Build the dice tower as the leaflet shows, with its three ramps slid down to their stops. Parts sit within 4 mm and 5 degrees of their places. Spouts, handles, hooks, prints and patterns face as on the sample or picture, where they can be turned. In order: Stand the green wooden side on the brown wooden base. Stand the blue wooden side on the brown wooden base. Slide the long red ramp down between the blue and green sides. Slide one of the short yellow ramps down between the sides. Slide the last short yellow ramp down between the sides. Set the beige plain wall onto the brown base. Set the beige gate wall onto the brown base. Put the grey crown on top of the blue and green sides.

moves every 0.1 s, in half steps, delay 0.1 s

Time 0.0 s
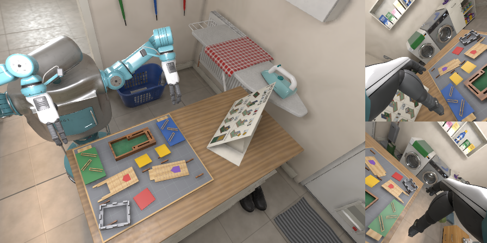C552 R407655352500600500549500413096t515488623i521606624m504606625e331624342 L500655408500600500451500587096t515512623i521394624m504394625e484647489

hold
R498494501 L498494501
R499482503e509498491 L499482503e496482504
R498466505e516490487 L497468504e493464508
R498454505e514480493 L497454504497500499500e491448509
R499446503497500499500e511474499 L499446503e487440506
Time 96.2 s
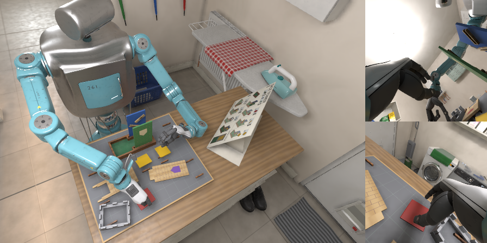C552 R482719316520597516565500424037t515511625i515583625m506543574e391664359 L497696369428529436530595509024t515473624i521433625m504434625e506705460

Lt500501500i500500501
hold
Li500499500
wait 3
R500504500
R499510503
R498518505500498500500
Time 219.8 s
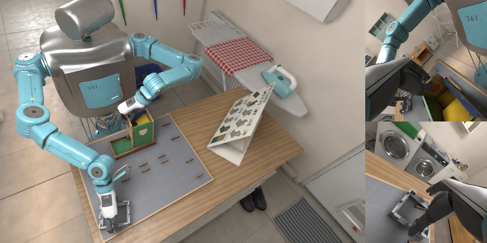C552 R456716299501600499519499402096t515488623i521606624m504606626e386650355 L458680386496600499592504540000t516461624i522445625m506446624e525650449

L500512500
L502512499
L502512499
hold
L504512498
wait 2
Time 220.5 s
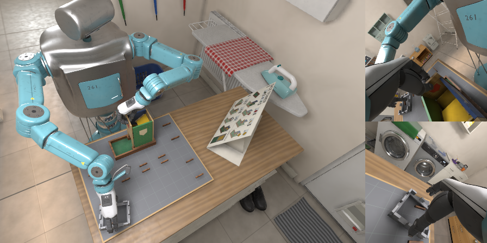C552 R456716299501600499519499402096t515488623i521606624m504606626e386650355 L458681386496600499592505539000t516461624i522445625m506446624e525650449

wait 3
L502510499
L502506499
L502502499
L502496499
L502492499
L502492499
hold
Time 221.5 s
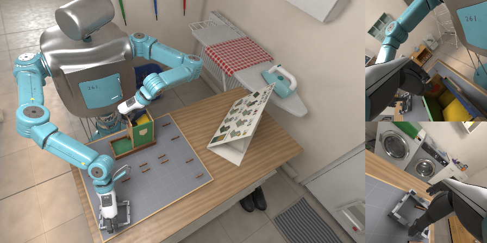C552 R456716299501600499519499402096t515488623i521606624m504606626e386650355 L458680386496600499592504539000t516461624i522445625m506446624e525650449

L500498500
hold
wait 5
L499500498501498497500
hold
L499500498504498498500
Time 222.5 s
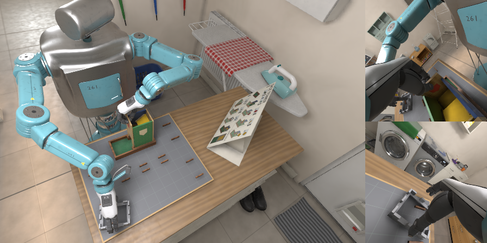C552 R456716299501600499519499402096t515488623i521606624m504606626e386650355 L458679386497600499592503540000t516461624i522445625m506446624e524649448

L499500498504498498500
L497500499502498499500
hold
L500500500
hold
hold
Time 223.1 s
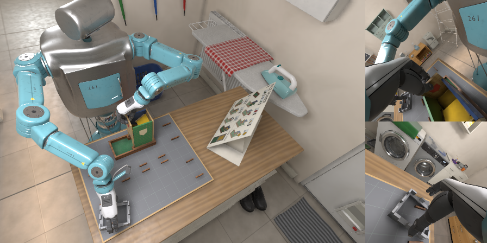C552 R456716299501600499519499402096t515488623i521606624m504606626e386650355 L458679386498600501591502541000t516461624i522445625m506446624e524649447

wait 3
L501500502500498500500
L501502502
L501502502498498501500
L501504502498498501500
L502506499500498500500
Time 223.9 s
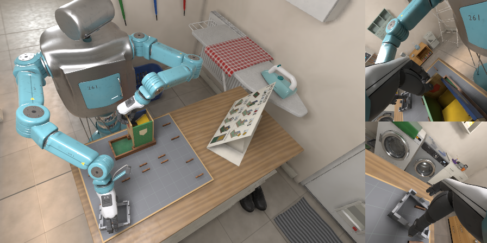C552 R456716299501600499519499402096t515488623i521606624m504606626e386650355 L458680386497600500591502542000t516461624i522445625m506446624e524649448

L502508499t502475488m499510495
L500508500
L500510500
L500508500i498516493m500509496
L500508500
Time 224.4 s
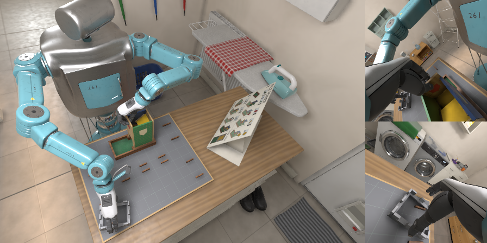C552 R456716299501600499519499402096t515488623i521606624m504606626e386650355 L458681386497600500590502543000t516461624i522445625m504446624e525650449

hold
Lt503475489i500518492m501508496
hold
Li498516493
Lt499474488i492511495
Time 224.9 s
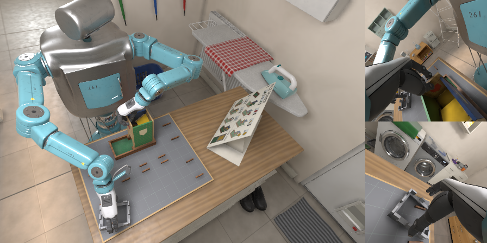C552 R456716299501600499519499402096t515488623i521606624m504606626e386650355 L458682386497600500590503543000t519462624i529447625m503447624e525650449

hold
L501504502500500500500i495515493
Li497517492m502509496
hold
hold
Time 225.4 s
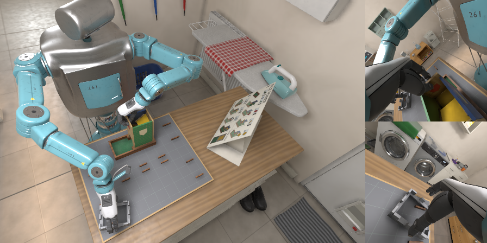C552 R456716299501600499519499402096t515488623i521606624m504606626e386650355 L458682386497600500590503543000t517460624i525445625m503446624e525650449

L500506500i494515493
L501510502
L501516502
L501522502i497517492m501509495
L502526499
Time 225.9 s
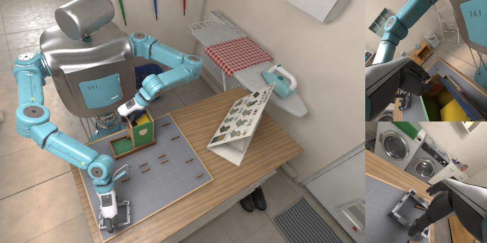C552 R456716299501600499519499402096t515488623i521606624m504606626e386650355 L458683386497600499590503543000t516460624i522445625m504446625e525651449

L503530501500498500500
L501532502i493514493
L502530504
L501524502
Lt502473488i496516493m499508497
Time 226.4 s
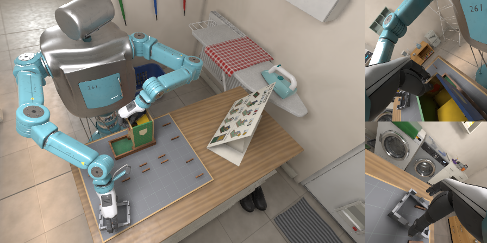C552 R456716299501600499519499402096t515488623i521606624m504606626e386650355 L458686386497600499589504545000t516461624i523446625m505446624e525653450

L502514499
L503508501
L502504499
L502502499
hold
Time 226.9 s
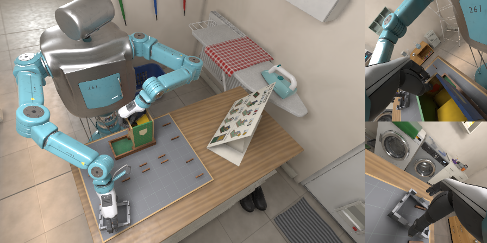C552 R456716299501600499519499402096t515488623i521606624m504606626e386650355 L458686386497600499590503544000t516460624i523445625m503445625e525653450

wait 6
Lt501486495i498509497m501505498
Lt500501500i500501500m500501500
Li500499500m500499500
Lt500501500i501498500m500498500
Lt500501500i500498500m500497500
Lt500502500i500497500m500497500
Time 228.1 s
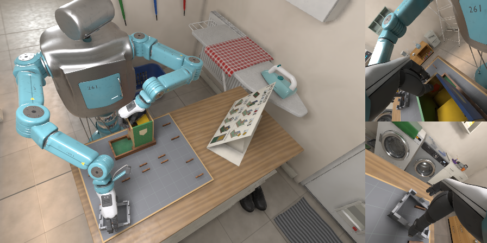C552 R456716299501600499519499402096t515488623i521606624m504606626e386650355 L458686386497600499590503544005t516463624i523443626m504443625e525653450

Lt500509500i500492500m500492500
Lt500510500i499492500m500491500
Lt500508500
hold
Li499499500
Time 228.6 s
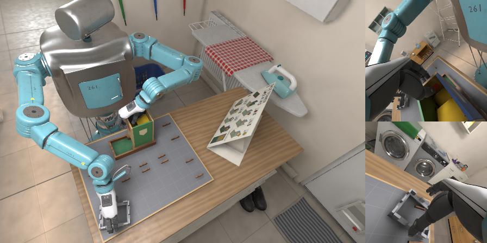C552 R456716299501600499519499402096t515488623i521606624m504606626e386650355 L458686386497600499590503544023t515472624i522434626m504434625e525653450

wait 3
L500494500
L500486500
L502474499e500482500
L503464496502498499500e496472495
L507458490501496497500
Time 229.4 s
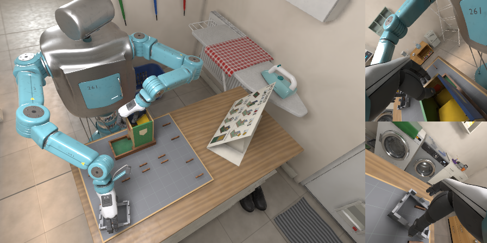C552 R456716299501600499519499402096t515488623i521606624m504606626e386650355 L458683386497600499590503544024t515473624i521434626m504433625e525651449

L514456478501492493500
L530466464505490491500
L545478455506490493500
L559496448507492497500
L571512445509494500500
